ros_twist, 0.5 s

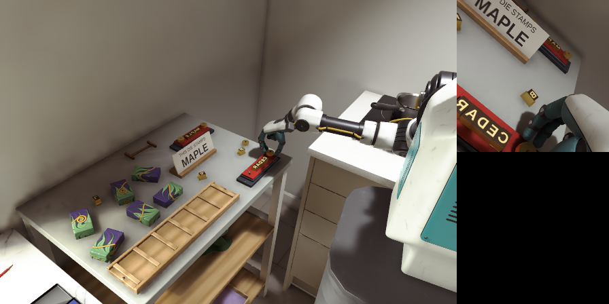R 436 -484 912, -1 0 -100, 99 -10 0, 29, tips 15 25 124, 24 69 125, 6 69 125, -10 40 65, -22 39 59. Base. Camera 144 561 1654, 33 -75 -58, -90 -43 4

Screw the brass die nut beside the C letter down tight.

twist: {linear: {x: 0.000, y: 0.000, z: -0.003}, angular: {x: 0.00, y: 0.00, z: 1.37}}
gripper: {position: 0.029}
thumb: {thumb_x: 0.000, thumb_y: 0.000, thumb_z: 0.000}
index: {index_x: 0.000, index_y: 0.000, index_z: 0.000}
middle: {middle_x: 0.000, middle_y: 0.000, middle_z: 0.000}
ring: {ring_x: 0.000, ring_y: 0.000, ring_z: 0.000}
little: {little_x: 0.000, little_y: 0.000, little_z: 0.000}
cmd_vel: {linear: {x: 0.000, y: 0.000}, angular: {z: 0.000}}
